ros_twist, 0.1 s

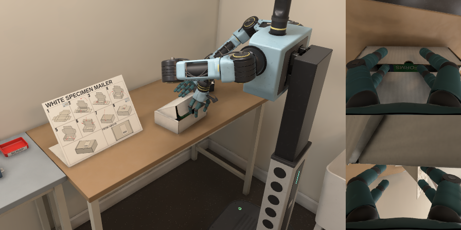R 539 -13 118, 29 78 -55, -70 56 44, 60, tips 19 -38 131, 19 38 131, -19 38 131, -19 -38 131. L 383 37 88, 17 -1 -98, 3 100 0, 56, tips 19 36 131, 19 -36 131, -19 -37 132, -19 36 131. Base. Camera -428 1284 991, 52 -67 -53, -78 -62 1

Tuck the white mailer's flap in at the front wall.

right_twist: {linear: {x: -0.014, y: 0.000, z: -0.011}, angular: {x: -0.14, y: -0.37, z: 0.19}}
right_gripper: {position: 0.066}
right_thumb: {thumb_x: 0.000, thumb_y: 0.000, thumb_z: 0.000}
right_index: {index_x: 0.000, index_y: 0.000, index_z: 0.000}
right_middle: {middle_x: 0.000, middle_y: 0.000, middle_z: 0.000}
right_ring: {ring_x: 0.000, ring_y: 0.000, ring_z: 0.000}
left_twist: {linear: {x: -0.002, y: 0.004, z: 0.004}, angular: {x: 0.00, y: 0.00, z: -0.02}}
left_gripper: {position: 0.056}
left_thumb: {thumb_x: 0.000, thumb_y: 0.000, thumb_z: 0.000}
left_index: {index_x: 0.000, index_y: 0.000, index_z: 0.000}
left_middle: {middle_x: 0.000, middle_y: 0.000, middle_z: 0.000}
left_ring: {ring_x: 0.000, ring_y: 0.000, ring_z: 0.000}
cmd_vel: {linear: {x: 0.000, y: 0.000}, angular: {z: 0.00}}
